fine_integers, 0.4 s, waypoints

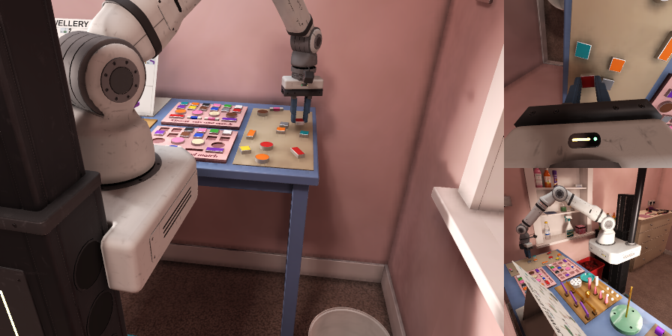R 623 -278 819, -1 0 -100, -32 95 0, 25. Base. Camera -483 -346 1229, 87 16 -47, 20 -98 2
62264,-27790,81854,5024,-30950,-55,2514,0,0,0

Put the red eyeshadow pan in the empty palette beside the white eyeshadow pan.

52862,-14933,83881,2801,-31228,-29,1967,2,0,-2
